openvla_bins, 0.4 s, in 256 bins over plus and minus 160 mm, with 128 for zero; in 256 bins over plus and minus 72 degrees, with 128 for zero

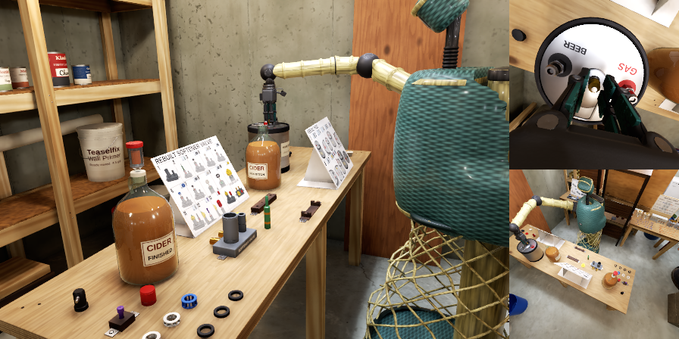R 81 -265 1984, 4 96 27, -35 27 -90, 26. Base. Camera 564, -4 -96 -27

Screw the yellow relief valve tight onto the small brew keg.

128 128 128 128 129 128 27 128 128 128
